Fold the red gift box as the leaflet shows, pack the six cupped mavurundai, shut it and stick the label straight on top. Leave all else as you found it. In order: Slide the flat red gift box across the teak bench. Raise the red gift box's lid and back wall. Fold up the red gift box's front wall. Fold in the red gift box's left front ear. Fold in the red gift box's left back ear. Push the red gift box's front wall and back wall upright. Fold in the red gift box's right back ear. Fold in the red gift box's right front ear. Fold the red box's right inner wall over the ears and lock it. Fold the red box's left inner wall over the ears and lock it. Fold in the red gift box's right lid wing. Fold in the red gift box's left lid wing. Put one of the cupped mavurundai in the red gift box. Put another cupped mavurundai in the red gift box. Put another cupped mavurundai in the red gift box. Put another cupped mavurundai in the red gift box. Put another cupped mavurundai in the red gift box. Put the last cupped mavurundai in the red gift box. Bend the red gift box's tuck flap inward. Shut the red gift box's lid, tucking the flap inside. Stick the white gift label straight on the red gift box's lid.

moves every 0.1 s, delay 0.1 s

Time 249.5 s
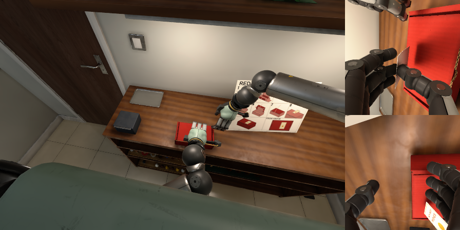C555 R562646345478597512486509401069t500456645i523543647m500543647r477542647e624555283 L534641326525562575490578439000t500501641i523483647m500489644r477483647e461632241 E511555

hold
hold
hold
L498500499
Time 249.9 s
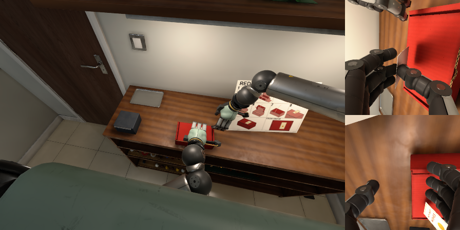C555 R562646345478597512486509401069t500456645i523543647m500543647r477542647e625555283 L534641326526562575490578439000t500501641i523483647m500489644r477483647e461632241 E511555

hold
hold
hold
hold
R488502504495500497500 L507506503504500498500e497501497
